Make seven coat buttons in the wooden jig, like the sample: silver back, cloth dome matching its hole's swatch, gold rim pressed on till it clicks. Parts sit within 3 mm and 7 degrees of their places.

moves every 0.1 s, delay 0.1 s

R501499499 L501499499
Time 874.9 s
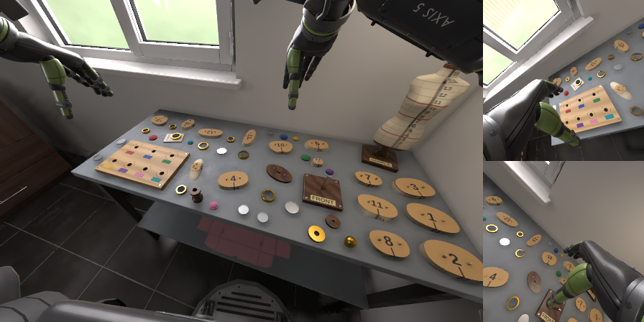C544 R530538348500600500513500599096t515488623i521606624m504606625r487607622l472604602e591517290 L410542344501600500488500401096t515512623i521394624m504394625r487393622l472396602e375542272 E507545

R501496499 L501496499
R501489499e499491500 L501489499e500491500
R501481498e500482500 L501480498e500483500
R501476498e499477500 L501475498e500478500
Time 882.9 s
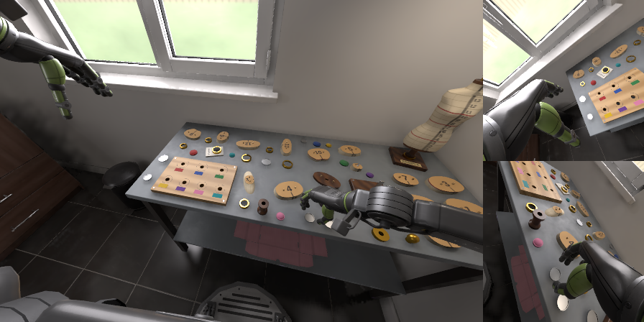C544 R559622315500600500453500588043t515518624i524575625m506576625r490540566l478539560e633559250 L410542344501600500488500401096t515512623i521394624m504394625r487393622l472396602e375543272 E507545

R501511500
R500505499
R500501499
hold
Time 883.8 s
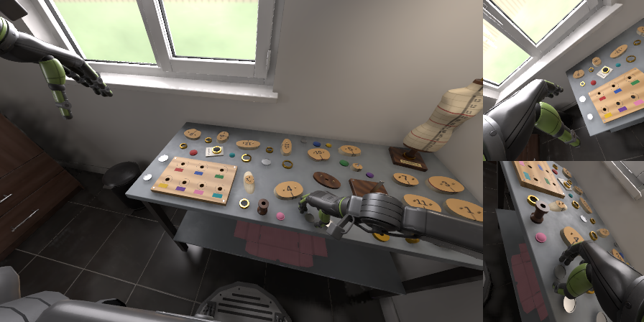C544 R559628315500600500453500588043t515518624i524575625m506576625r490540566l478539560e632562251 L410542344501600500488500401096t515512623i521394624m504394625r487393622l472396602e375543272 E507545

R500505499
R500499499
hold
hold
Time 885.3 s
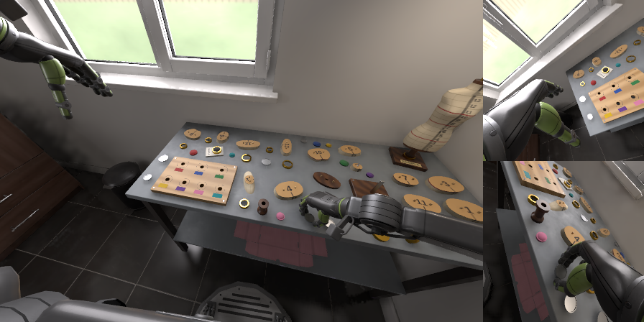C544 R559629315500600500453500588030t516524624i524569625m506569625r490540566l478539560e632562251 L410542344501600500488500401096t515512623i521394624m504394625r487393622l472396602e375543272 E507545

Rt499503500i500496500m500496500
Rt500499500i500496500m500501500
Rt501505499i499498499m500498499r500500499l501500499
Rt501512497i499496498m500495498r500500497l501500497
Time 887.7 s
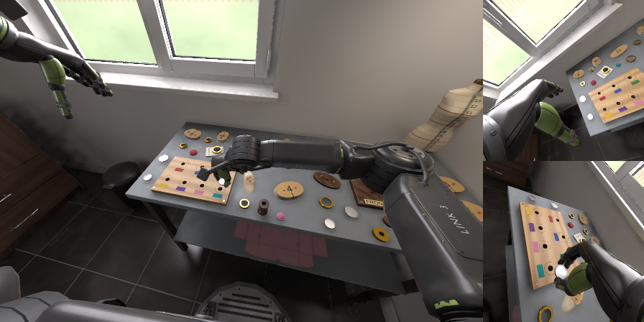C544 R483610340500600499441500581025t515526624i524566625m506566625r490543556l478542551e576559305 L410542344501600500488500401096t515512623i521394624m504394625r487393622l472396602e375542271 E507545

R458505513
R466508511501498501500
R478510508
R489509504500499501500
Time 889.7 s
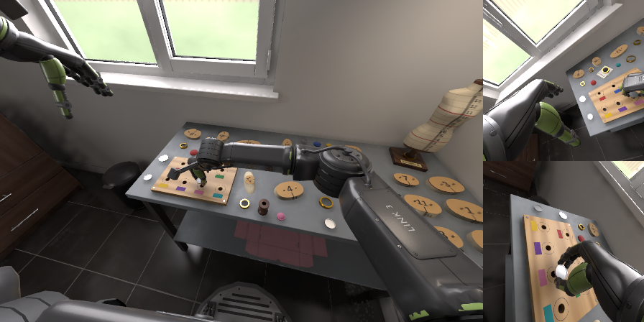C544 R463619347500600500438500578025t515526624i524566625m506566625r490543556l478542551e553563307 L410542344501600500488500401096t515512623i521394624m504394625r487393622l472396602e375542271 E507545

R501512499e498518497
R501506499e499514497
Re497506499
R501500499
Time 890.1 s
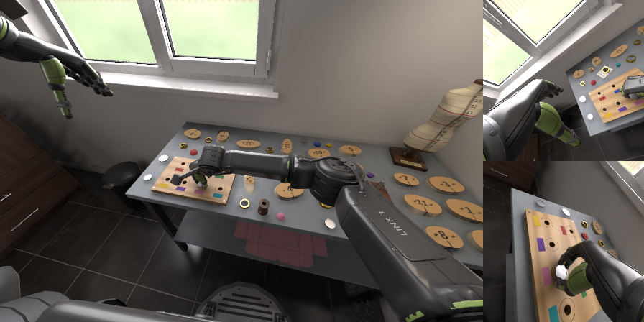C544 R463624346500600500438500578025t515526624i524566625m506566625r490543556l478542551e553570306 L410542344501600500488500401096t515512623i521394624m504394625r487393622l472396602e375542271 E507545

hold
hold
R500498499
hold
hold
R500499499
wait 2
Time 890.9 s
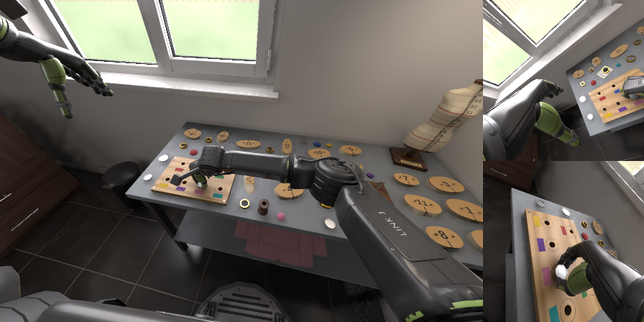C544 R463624346500600500438500578025t515526624i524566625m506566625r490543556l478542551e552570306 L410542344501600500488500401096t515512623i521394624m504394625r487393622l472396602e375542272 E507545

Rt501511497i499494498m500495498
Rt500504499i500498499m500498499
Rt500499500i500501500m500501500
Rt500497500i500504500m500503500
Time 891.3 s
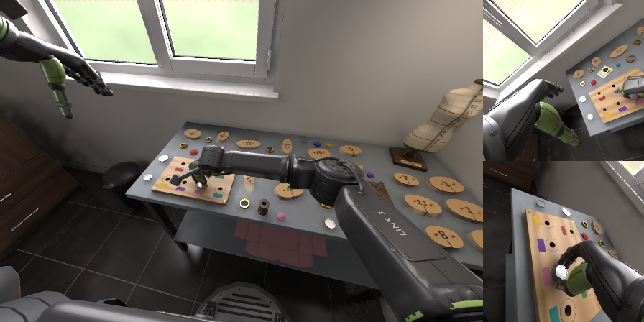C544 R463624346500600500438500578026t514525624i524566625m506567625r490543556l478542551e552570306 L410542344501600500488500401096t515512623i521394624m504394625r487393622l472396602e375542272 E507545

Rt500496500i500505500m500505500
hold
Ri500504500r500499502l500499502
Rm500502500r500498506l500499503
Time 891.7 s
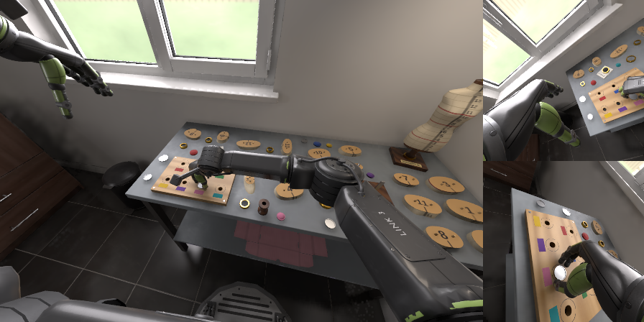C544 R463624346500600500438500578035t514521624i524571625m506572625r490543556l478542551e552570306 L410542344501600500488500401096t515512623i521394624m504394625r487393622l472396602e375542272 E507545

Rr500499504l501497504
Rr500498506l501499505
Rr500499505
Rl500500503
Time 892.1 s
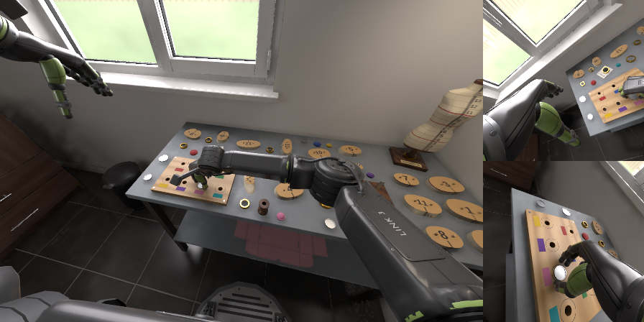C544 R463624346500600500438500578037t514521624i524573625m506573625r490541563l479539557e552570306 L410542344501600500488500401096t515512623i521394624m504394625r487393622l472396602e375542271 E507545

R501497499r500500502
R501492499r500500501l500500501
R502485498l500500501
R507475497500501500500
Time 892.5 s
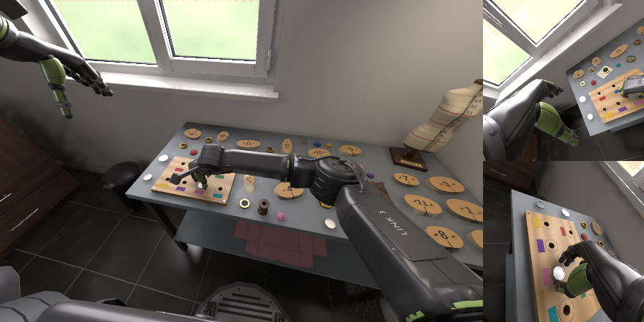C544 R463622346500600500438500578037t514521624i524573625m506573625r490540566l478539559e553569306 L410542344501600500488500401096t515512623i521394624m504394625r487393622l472396602e375542271 E507545

R515469494500503500500
R530473490500504500500
R543482485500504500500
R549490483500504500500
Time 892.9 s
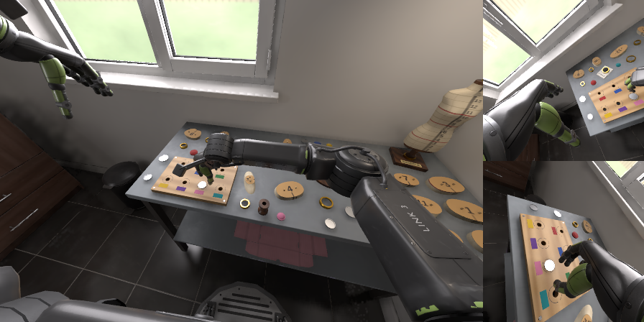C544 R473611343500600500442500581037t514521624i524573625m506573625r490540566l478539559e561563307 L410542344501600500488500401096t515512623i521394624m504394625r487393622l472396602e376542272 E507545

R551496483500504500500
R551499483499504500500e548503487
R551500482499504499500e546504484
R552500481499504499500
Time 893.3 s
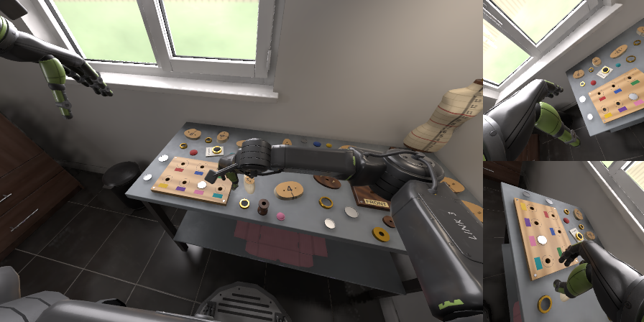C544 R494609336499600500447499585037t514521624i524573625m506573625r490540566l478539559e582562303 L410542344501600500488500401096t515512623i521394624m504394625r487393622l472396602e375542271 E507545

R552500482499504500500
R552500482499504500500
R551500482500504499500
R552500482500504499500
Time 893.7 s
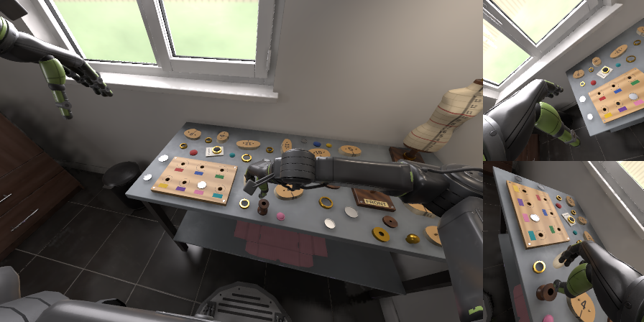C544 R516610329499600500452499588037t514521624i524573625m506573625r490540566l478539559e602563293 L410542344501600500488500401096t515512623i521394624m504394625r487393622l472396602e375542271 E507545

R552500482499504500500
R551500483499504500500
R551499483500504500500
R551499482500504500500
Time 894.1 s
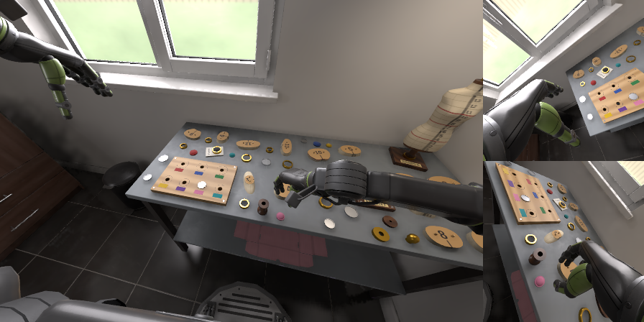C544 R539610321499600500458499591037t514521624i524573625m506573625r490540566l478539559e620561275 L410542344501600500488500401096t515512623i521394624m504394625r487393622l472396602e375543272 E507545

R551500482499504499500
R551503483499504499500
R549507484500504500500
R542512485500504500500
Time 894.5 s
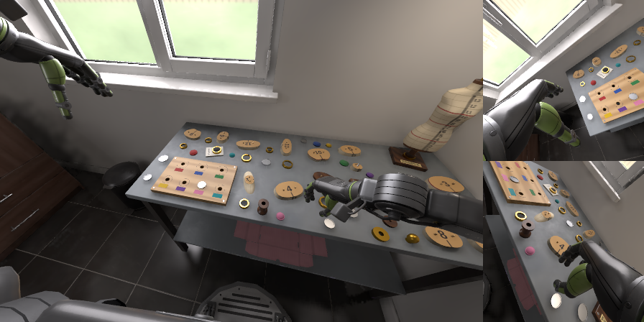C544 R561611314500600500464500593037t514521624i524573625m506573625r490540566l478539559e632559251 L410542344501600500488500401096t515512623i521394624m504394625r487393622l472396602e375543272 E507545

R533516488500504500500
R522516493
R512513497500501500500
R504507499
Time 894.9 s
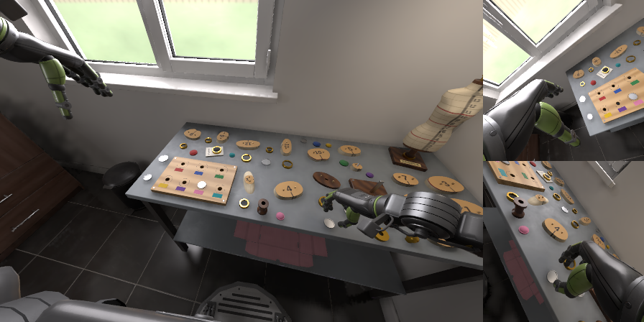C544 R574617310500600500468499595037t514521624i524573625m506573625r490540566l478539559e635557234 L410542344501600500488500401096t515512623i521394624m504394625r487393622l472396602e375543272 E507545

R501502500
hold
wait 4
R499500500
hold
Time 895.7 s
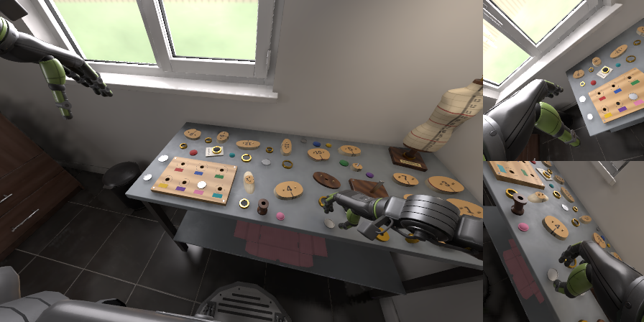C544 R574619310500600500468500595037t514521624i524573625m506573625r490540566l478539559e636557233 L410542344501600500488500401096t515512623i521394624m504394625r487393622l472396602e375543272 E507545

hold
hold
R500506500
R500514500
R500519500
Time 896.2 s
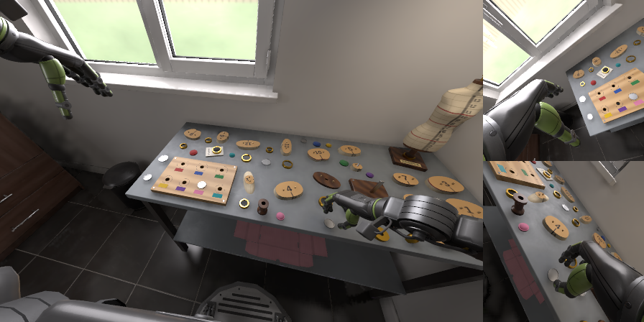C544 R574620310500600500468500595037t514521624i524573625m506573625r490540566l478539559e636558234 L410542344501600500488500401096t515512623i521394624m504394625r487393622l472396602e375543272 E507545

R500520499500501500500
R500515499
R501508500500500500500
hold
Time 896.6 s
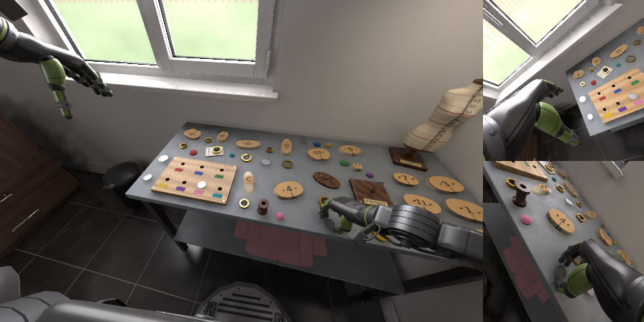C544 R574628310500600500469500595037t514521624i524573625m506573625r490540566l478539559e635560235 L410542344501600500488500401096t515512623i521394624m504394625r487393622l472396602e375543272 E507545

hold
hold
Rt501504500i500496500m501496500
hold
Ri500496500
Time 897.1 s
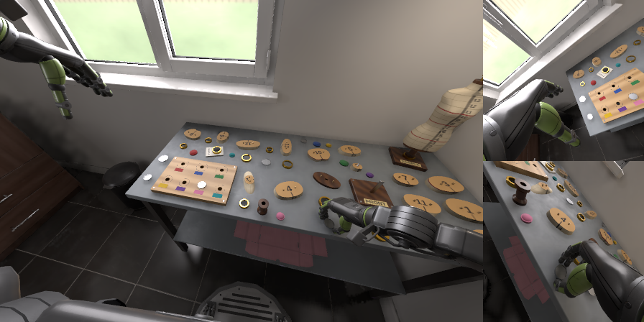C544 R574629310500600500468500595034t515523624i524571625m506571625r490540566l478539559e635560235 L410542344501600500488500401096t515512623i521394624m504394625r487393622l472396602e375543272 E507545

Rt500503500i500496500m500496500
Ri500496500
Rt500498500i500496500m500496500
Rt500502500i499500500m499500500
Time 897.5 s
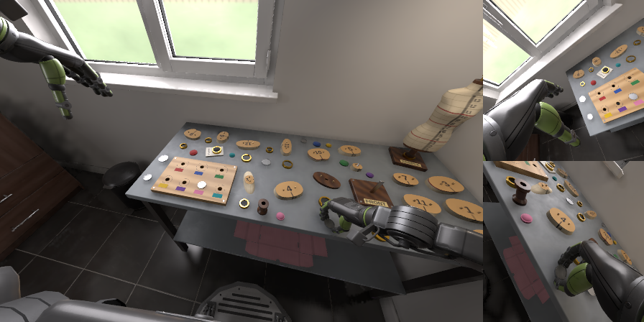C544 R574629310500600500468500595028t515524624i524567625m507568625r490540566l478539559e635560235 L410542344501600500488500401096t515512623i521394624m504394625r487393622l472396602e375543272 E507545

Rt501510498i499498499m500498499r500500498l501500499
Rt502517496i499496498m500496498r500500497l501500497
Rt501517496i499493498m500493498
Rt501512497r500500497l501500497
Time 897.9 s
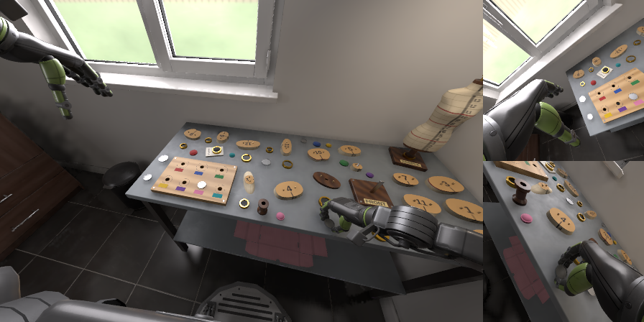C544 R574629310500600500468500595025t515527624i523567625m506568625r490540564l479539557e635560235 L410542344501600500488500401096t515512623i521394624m504394625r487393622l472396602e375543272 E507545

Rt500509498i500494499m500494498r500500497
Rl501501498
Rr500500497l500500498
Ri499495499l500500498
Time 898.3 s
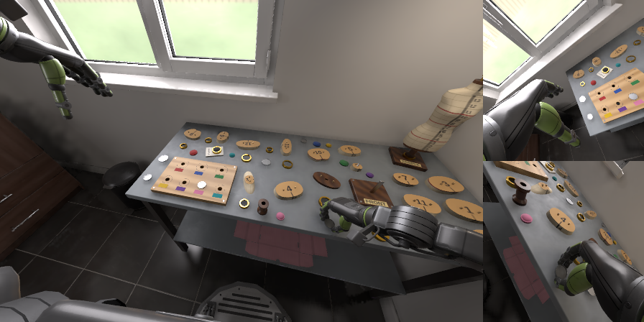C544 R574629310500600500468500595025t515527624i524566625m507568625r490540561l479540555e635560235 L410542344501600500488500401096t515512623i521394624m504394625r487393622l472396602e375543272 E507545

R500497499
R500491499r500501498l500501498
R498481501
R496470502
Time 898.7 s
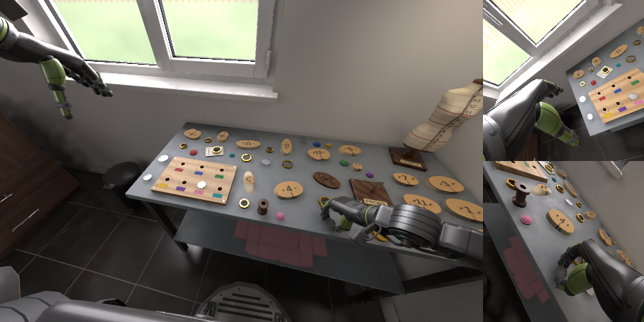C544 R574626310500600500469500595025t515526624i524566625m507568625r491541558l479540552e635560235 L410542344501600500488500401096t515512623i521394624m504394625r487393622l472396602e375543272 E507545

R487466504500499500500r499501499l500501499
R474467509e497497528
R463474513500498500500l500501499e492499545
R456486516r500501499e486502556
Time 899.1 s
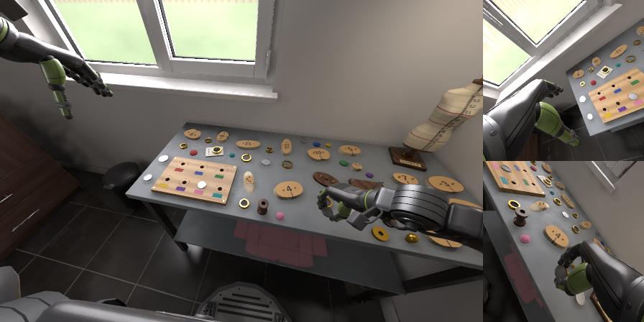C544 R565612313499600500468499595025t515526624i524566625m507568625r490542557l478541551e635558240 L410542344501600500488500401096t515512623i521394624m504394625r487393622l472396602e375543272 E507545

R453495517
R452498517500499500500r500501499
R452499516
R452499516500499500500
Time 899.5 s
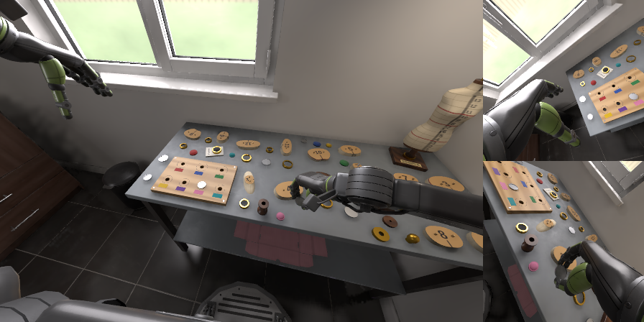C544 R545610320500600500466500594025t515526624i524566625m507568625r490543556l478542551e627560265 L410542344501600500488500401096t515512623i521394624m504394625r487393622l472396602e375542272 E507545

R452499517
R452499516501499500500
R452499516501498500500
R452499516
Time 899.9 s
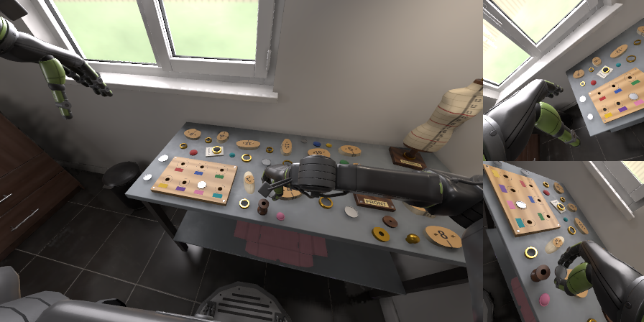C544 R523610328500600500464500593025t515526624i524566625m507568625r490543556l478542551e610563287 L410542344501600500488500401096t515512623i521394624m504394625r487393622l472396602e375542271 E507545

R453499516500499501500t500511497
R453499516t500513497i499494499m499493498
R453500516501499501500t500514496i499493498m499492497
R452503516501498500500t501515496
